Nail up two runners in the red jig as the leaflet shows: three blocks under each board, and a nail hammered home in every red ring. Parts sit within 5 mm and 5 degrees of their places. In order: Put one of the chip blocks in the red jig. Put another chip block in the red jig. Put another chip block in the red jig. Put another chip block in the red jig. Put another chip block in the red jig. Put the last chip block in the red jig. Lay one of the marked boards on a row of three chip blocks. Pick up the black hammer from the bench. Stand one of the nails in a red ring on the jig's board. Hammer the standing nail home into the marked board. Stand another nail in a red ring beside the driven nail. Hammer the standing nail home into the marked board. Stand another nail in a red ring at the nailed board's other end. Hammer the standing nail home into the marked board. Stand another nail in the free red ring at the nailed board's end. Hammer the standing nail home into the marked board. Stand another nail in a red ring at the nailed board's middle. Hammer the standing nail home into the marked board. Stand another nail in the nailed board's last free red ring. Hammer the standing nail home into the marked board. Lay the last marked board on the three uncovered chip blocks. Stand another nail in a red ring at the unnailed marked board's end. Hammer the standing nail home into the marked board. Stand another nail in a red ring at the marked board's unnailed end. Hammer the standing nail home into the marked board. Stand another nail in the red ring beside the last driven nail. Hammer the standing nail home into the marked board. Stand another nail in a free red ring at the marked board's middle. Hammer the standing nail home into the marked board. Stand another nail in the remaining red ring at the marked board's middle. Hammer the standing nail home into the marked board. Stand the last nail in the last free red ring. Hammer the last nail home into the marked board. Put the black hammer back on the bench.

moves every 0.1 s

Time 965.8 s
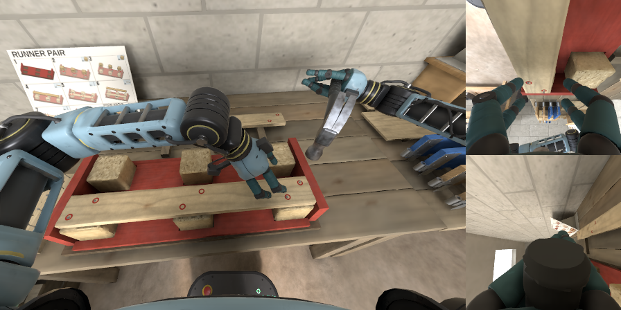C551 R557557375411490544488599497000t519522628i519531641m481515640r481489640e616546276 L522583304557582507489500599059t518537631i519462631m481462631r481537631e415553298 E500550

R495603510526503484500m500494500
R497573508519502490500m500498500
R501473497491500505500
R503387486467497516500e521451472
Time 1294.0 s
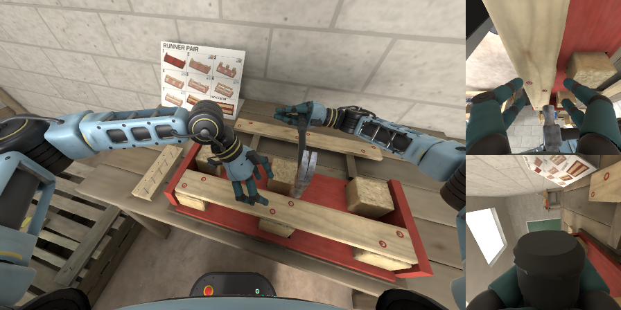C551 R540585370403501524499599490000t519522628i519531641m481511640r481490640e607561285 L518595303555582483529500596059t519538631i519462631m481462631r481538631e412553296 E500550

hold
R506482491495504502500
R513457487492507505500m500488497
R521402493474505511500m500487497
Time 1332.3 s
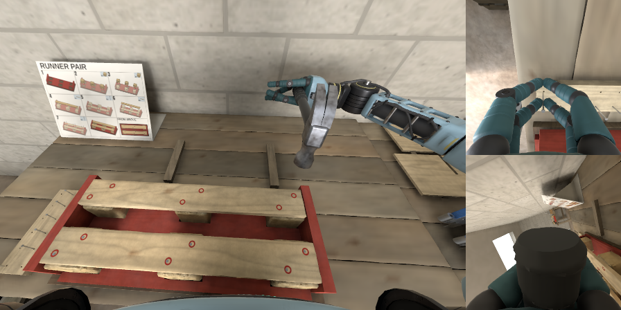C551 R529561363402500520493595469000t519522628i519531641m481508639r481488640e612553282 L351617262505600500504500600000t519506631i519492631m481492631r481508631e386553196 E500550

Ri499438478m499492498
Rm499492498
Rm499493498
hold
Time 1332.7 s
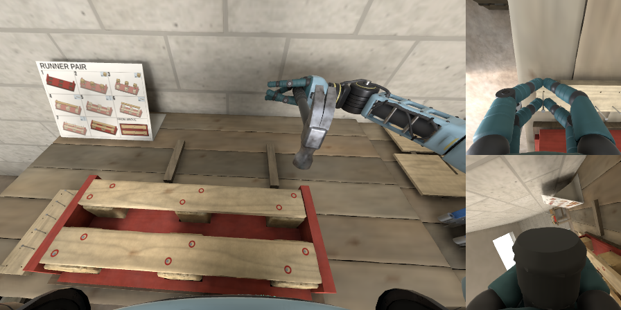C551 R529561363402500520493595469000t519522628i519531641m481509639r481488640e612553282 L351617262505600500504500600000t519506631i519492631m481492631r481508631e386553196 E500550

Ri499440480m499492498 L501500499
Ri499438478m499491498 L501500500
L501503500
Rm499491498 L500505500
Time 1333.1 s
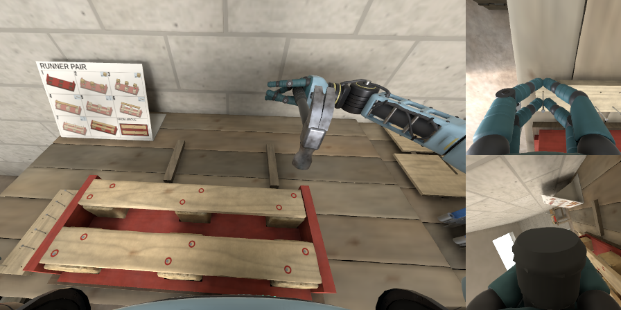C551 R529561363402500520493595469000t519522628i519531641m481510639r481488640e612553282 L351618262505600500504500600000t519506631i519492631m481492631r481508631e386553196 E500550

Rm499492498 L500504499
Ri499440480
Ri499438478
Rm499491498
Rm499493499
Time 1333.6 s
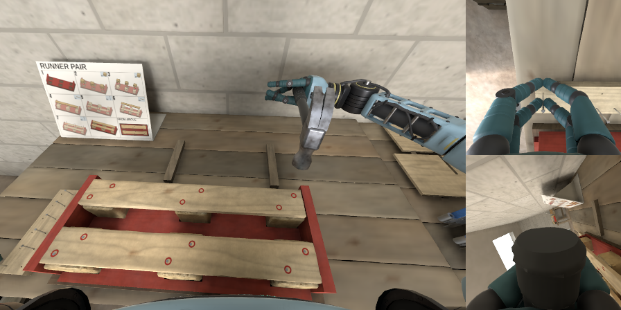C551 R529561363402500520493595469000t519522628i519531641m481510639r481488640e612553282 L351619262505600500504500600000t519506631i519492631m481492631r481508631e386553196 E500550

Rm499493499
Ri499440480m499491498
Ri499438478m499491498
Rm499491498
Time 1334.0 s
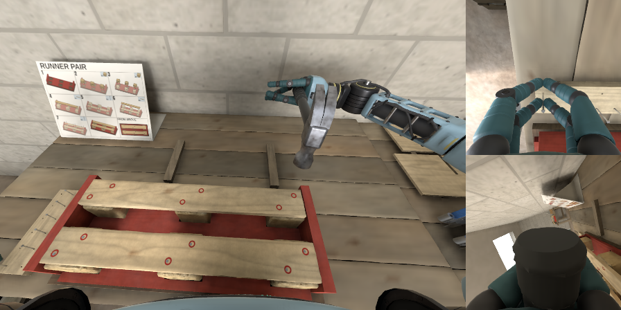C551 R529561363402500520493595469000t519522628i519531641m481512640r481488640e612553282 L351619262505600500504500600000t519506631i519492631m481492631r481508631e385553196 E500550

Rm499490498
Rm499489498
Ri499440480m499488497 L501501499
Ri499438478m499487497 L501503499e500503500
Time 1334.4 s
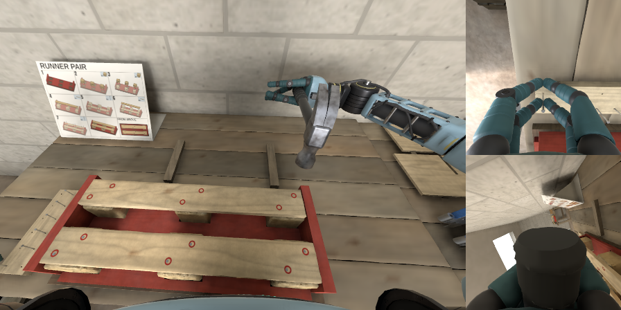C551 R529561363402500520493595469000t519522628i519531641m481511640r481488640e612553282 L351619262505600500504500600000t519506631i519492631m481492631r481508631e385553196 E500550

Rm499487497e499498501 L501507499e500504500
L500509499e499504502
L500508499t500501500i500500499m500501499r500499499
Ri499440480 Lt500504500i500497500m500497500r500503500
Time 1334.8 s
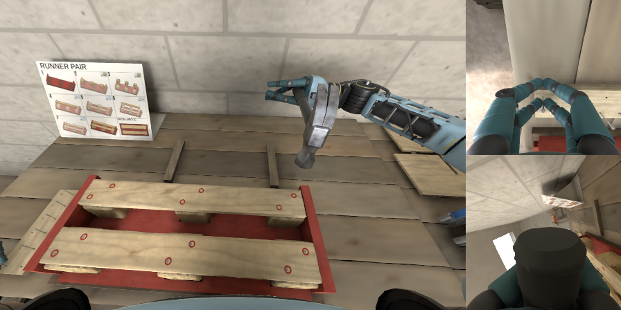C551 R529561363402500520493595469000t519522628i519531641m481511640r481488640e612553282 L351622262505600500504500600000t519507631i519492631m481491631r481508631e385555196 E500550

Ri499438478m499490498 Lt500507500i500494500m500494500r500506500
Lt500507500i500494501r500506500
Rm499490498
Rm499490498
Ri499440480m499489498 Li500499500
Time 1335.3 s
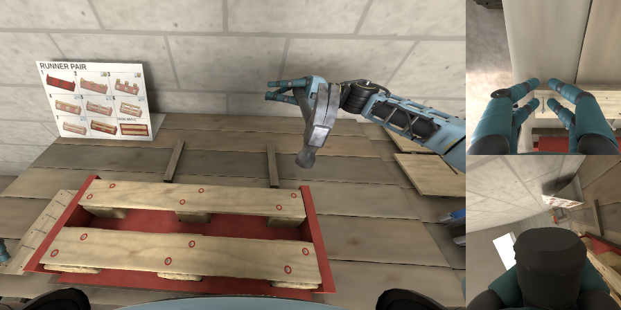C551 R529561363402500520493595469000t519522628i519531641m481514640r481488640e612553282 L351622262505600500504500600012t519515631i519486631m481486631r481514631e385555196 E500550

Ri499438478m499488497
Rm499488497
Rm499488497
Rm499487497
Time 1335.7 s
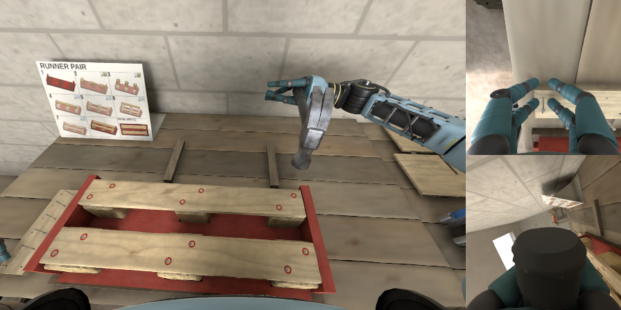C551 R529561363402500520493595469000t519522628i519531641m481510639r481488640e612553282 L351622262505600500504500600013t519515631i519486631m481486631r481514631e385555196 E500550

Ri499440480m499488497
Ri499438478m499488497
Rm499489497
Rm499490497
Rm499491498
Ri499440480m499491498
Ri499438478m499491498
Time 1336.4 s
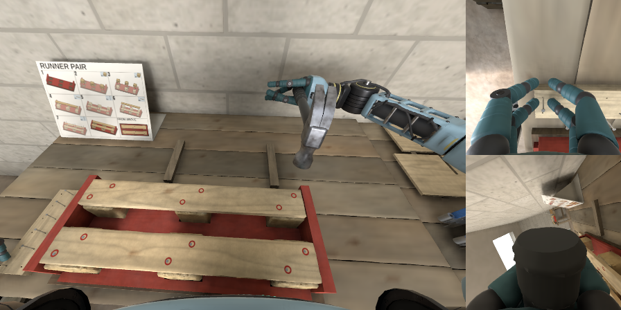C551 R529561363402500520493595469000t519522628i519531641m481510640r481488640e612553282 L351622262505600500504500600013t519515631i519486631m481486631r481514631e385555196 E500550

Rm499490498
Rm499490497 L500500498500501498500
Rm499490498 L500501499500501494500
Ri499440480m499491498 L499502499499500488500
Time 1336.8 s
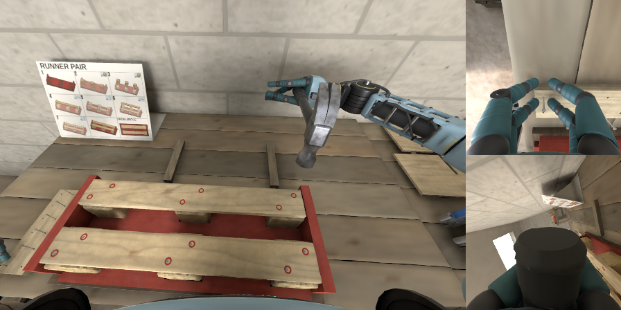C551 R529561363402500520493595469000t519522628i519531641m481512640r481488640e612553282 L351622262507600500504500600013t519515631i519486631m481486631r481514631e385555197 E500550

Ri499438478m499490498 L498502499499500483500
L498503499499500479500
Rm499489497 L498504499499500478500
Rm499489497 L498505499499500478500e488507528
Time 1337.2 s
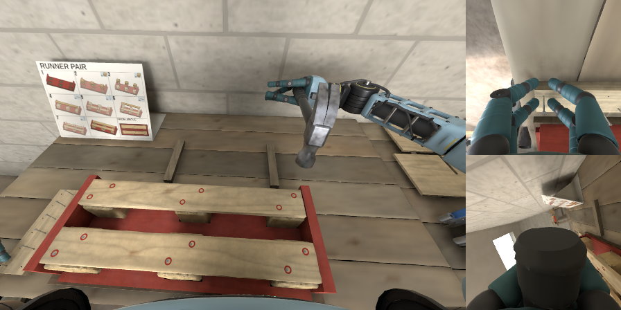C551 R529561363402500520493595469000t519522628i519531641m481513640r481488640e612553282 L351623262531595499504500600013t519515631i519486631m481486631r481514631e381556204 E500550

Ri499440480m499489497 L498506499499500481500
Ri499438478m499488497 L499505500500500486500
Rm499487496 L500503499
Rm499487496 L501500499500500498500
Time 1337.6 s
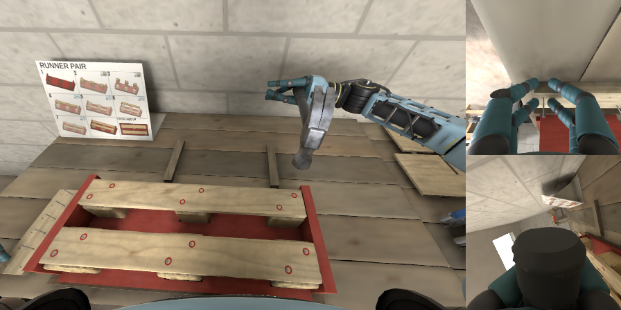C551 R529560363402500520493595469000t519522628i519531641m481509639r481488640e612553282 L351625262549587498504499600013t519515631i519486631m481486631r481514631e378557212 E500550

Rm499488496
Ri499440480m499490497
Ri499438478m499491498
Rm499492498
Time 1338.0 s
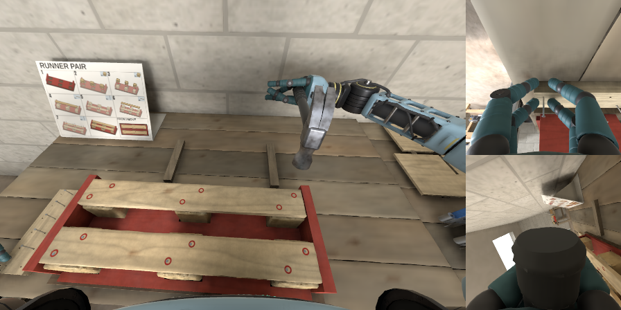C551 R529560363402500520493595469000t519522628i519531641m481505638r481488640e612553282 L351625262548587498504500600013t519515631i519486631m481486631r481514631e378557212 E500550

Rm499492498
Rm499492498
Ri499440480m499492498
Ri499438478m499493498
Rm499493498
Rm499493499
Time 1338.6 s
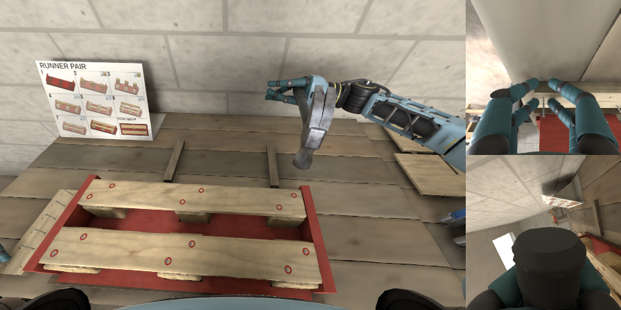C551 R529560363402500520493595469000t519522628i519531641m481508639r481488640e612553282 L351625262548587498504500600013t519515631i519486631m481486631r481514631e378557212 E500550

Rm499493499
Ri499440480m499493499 Lt500495500i500505500m500505500r500494500
Ri499438478m499493499
Ri499438478m499494499 Lt500495500i500505500m500505500r500494500
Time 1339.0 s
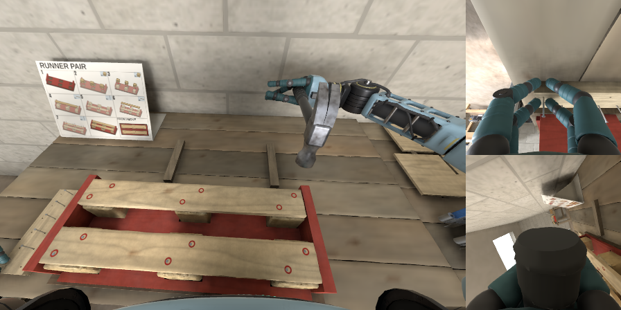C551 R529560363402500520493595469000t519522628i519531641m481514640r481488640e612553282 L351625262548588498504500600005t519511631i519489631m481489631r481510631e378557212 E500550

Ri499438478m499493499 Lt500495500i500505500m500505500r500494500
Ri499438478m499491498 Lt500495500i500505500m500505500r500495500
Ri499440480m499490498 Lt500499499i500502499m500502499r500498499
Ri499438478m499490498 Lt500500499i500501499m500502498r500498498
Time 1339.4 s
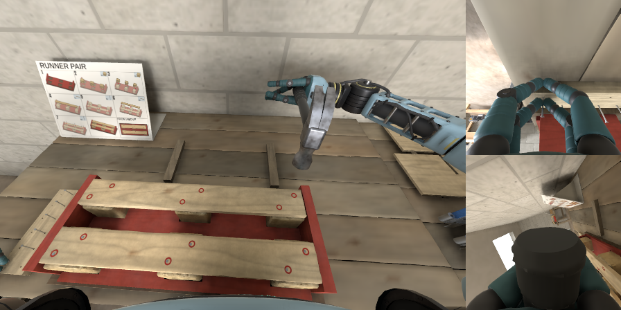C551 R529560363402500520493595469000t519522628i519531641m481514640r481488640e612553282 L351625262548587498504500600000t519507631i519493631m481492632r481508632e378557212 E500550

Ri499438478m499487497
Ri499438478m499487497
Ri499438478m499487497
Ri499440480m499488497
Ri499438478m499489497
Ri499438478m499490497
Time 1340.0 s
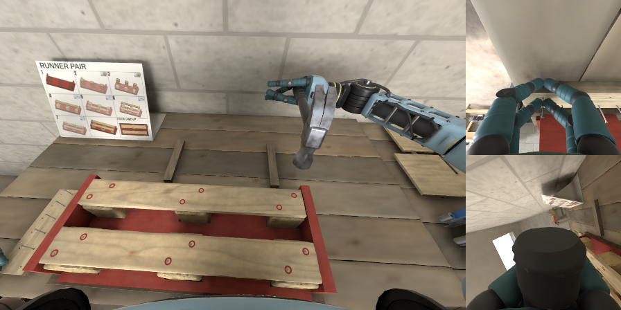C551 R529560363402500520493595469000t519522628i519531641m481509639r481488640e612553282 L351625262548588498504500600000t519508631i519493631m481492631r481507631e378557212 E500550

Ri499438478m499490498
Ri499438478m499492498
Ri499440480m499492498
Ri499438478m499490498
